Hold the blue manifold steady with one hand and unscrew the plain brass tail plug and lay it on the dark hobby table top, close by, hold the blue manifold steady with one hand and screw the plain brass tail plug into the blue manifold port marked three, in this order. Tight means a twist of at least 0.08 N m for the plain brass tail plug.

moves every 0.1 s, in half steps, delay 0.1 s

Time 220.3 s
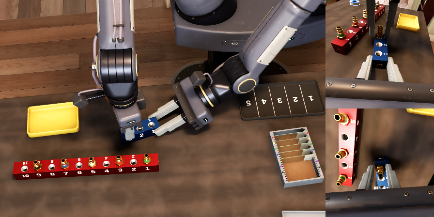C555 R477759415500600500457500590025e476653479 L491764422415541468465500594030e582676461

R503498504500380500500
R502498501500380500500
R502500501500380500500
R502498501500380500500
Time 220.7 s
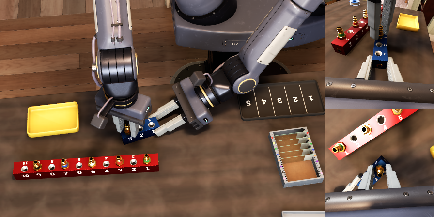C555 R477759416500600500408500538025e471655480 L491764422415541468465500594030e582676461

R501498503500382500500
R501498503500382500500e474516503
R501500503500384500500
R502498501500380500500
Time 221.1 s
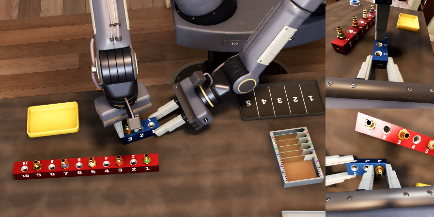C555 R477759415500600500415500447025e467657481 L491764422415541468465500594030e582676461

R502498501500382500500
R504498502500382500500
R501498503500380500500e474520503
R501498503500384500500
